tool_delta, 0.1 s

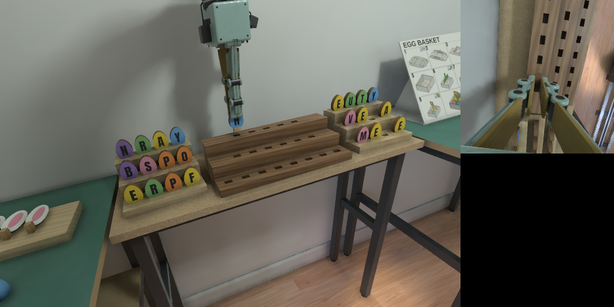R -8 172 618, 1 100 0, 32 0 -95, 10. Base. Camera 1144, -5 44 89, 99 11 0

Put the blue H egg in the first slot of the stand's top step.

R499499503500499500490 B500500500
